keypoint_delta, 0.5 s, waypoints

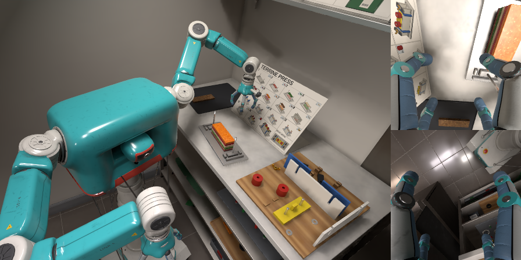R -55 649 279, 0 100 0, 71 0 71, 126, tips 0 -73 123, 72 0 123, 0 72 123, -72 0 123. L 288 642 1043, 0 100 1, -26 1 -97, 90, tips 0 51 123, 51 0 123, 0 -51 123, -52 0 123. Base. Camera 831, 4 62 78, 100 -6 0

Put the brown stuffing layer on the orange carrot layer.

R500500500500500499500500499t500500500i500500500m500500500 L500500500499500495502500504t500501500i500500500m500500500r500500500 B504492636
